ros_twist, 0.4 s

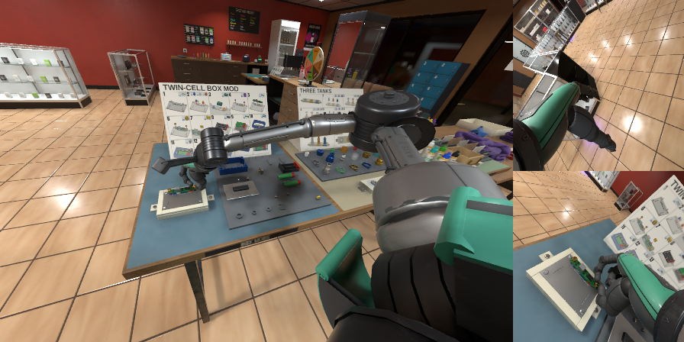R 535 -195 35, 5 1 -100, 100 -4 5, 0, tips 10 38 105, 25 54 107, 7 44 72, -10 41 65, -21 40 58. L 478 359 298, 0 0 -100, -85 -53 0, 96, tips 15 12 123, 21 -106 124, 4 -106 125, -13 -107 122, -28 -104 102. Base. Head -40 30. Camera 131 -59 400, 59 -56 -59, -64 -76 9

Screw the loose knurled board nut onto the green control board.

right_twist: {linear: {x: 0.000, y: 0.000, z: 0.000}, angular: {x: 0.00, y: 0.00, z: 0.00}}
right_gripper: {position: 0.000}
right_thumb: {thumb_x: 0.008, thumb_y: -0.002, thumb_z: 0.000}
right_index: {index_x: -0.002, index_y: -0.004, index_z: 0.000}
right_middle: {middle_x: 0.000, middle_y: 0.000, middle_z: 0.000}
right_ring: {ring_x: 0.000, ring_y: 0.000, ring_z: 0.000}
right_little: {little_x: 0.000, little_y: 0.000, little_z: 0.000}
left_twist: {linear: {x: 0.000, y: 0.000, z: 0.000}, angular: {x: 0.00, y: 0.00, z: 0.00}}
left_gripper: {position: 0.096}
left_thumb: {thumb_x: 0.000, thumb_y: 0.000, thumb_z: 0.000}
left_index: {index_x: 0.000, index_y: 0.000, index_z: 0.000}
left_middle: {middle_x: 0.000, middle_y: 0.000, middle_z: 0.000}
left_ring: {ring_x: 0.000, ring_y: 0.000, ring_z: 0.000}
left_little: {little_x: 0.000, little_y: 0.000, little_z: 0.000}
cmd_vel: {linear: {x: 0.000, y: 0.000}, angular: {z: 0.000}}
head: {pan: 0.00, tilt: 0.00}
